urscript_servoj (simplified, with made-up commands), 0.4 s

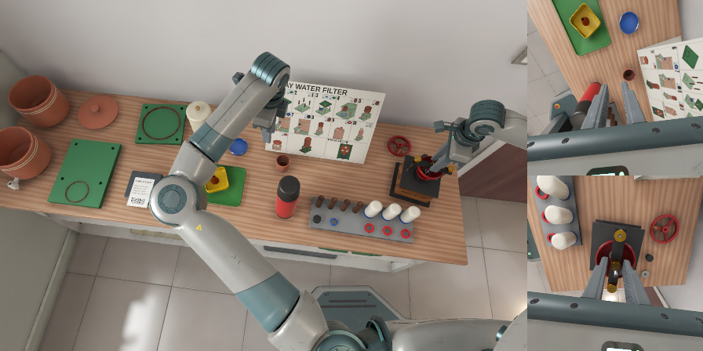R joints 88 38 -83 106 90 -96 -2, 588 -177 884, 0 0 -100, 94 -34 0, 28. L joints 102 50 -85 91 98 -103 -68, 632 356 1000, 0 0 -100, 94 -33 0, 25. Torso joints 601. Base. Camera 140 375 1827, 40 0 -92, -1 -100 0
right: servoj([1.5435, 0.6598, -1.4521, 1.8527, 1.5745, -1.6732, -0.0330])
right: rq_move(199)
left: servoj([1.7724, 0.8783, -1.4862, 1.5848, 1.7042, -1.8056, -1.1836])
left: rq_move(206)
set_torso([0.601])
set_base([0.000, 0.000, 0.0000])

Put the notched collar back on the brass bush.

right: servoj([1.6375, 0.6707, -1.4144, 1.7882, 1.6631, -1.7504, -0.1210])
left: servoj([1.7708, 0.8783, -1.4868, 1.5864, 1.7032, -1.8039, -1.1825])
set_torso([0.602])
